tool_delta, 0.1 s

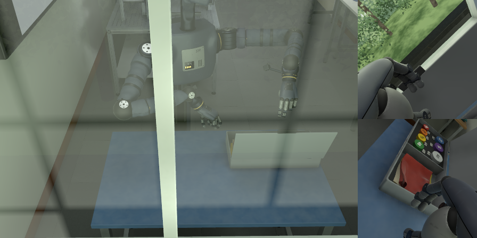R 137 1114 1412, 0 100 0, 99 0 -10, 36, tips 15 21 124, 23 72 126, 7 73 125, -10 40 66, -22 39 60. L 440 944 1291, -2 99 -12, 20 12 97, 35, tips 15 -22 124, 24 -72 125, 7 -72 125, -10 -40 66, -22 -39 59. Base. Camera 1272, -1 60 80, 100 2 0

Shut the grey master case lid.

R495488504500500501500t500500499i500500500r500500499l500499500 L492489493502497486501t500500500i500500500m500500500r500500500l500500500 B500500500
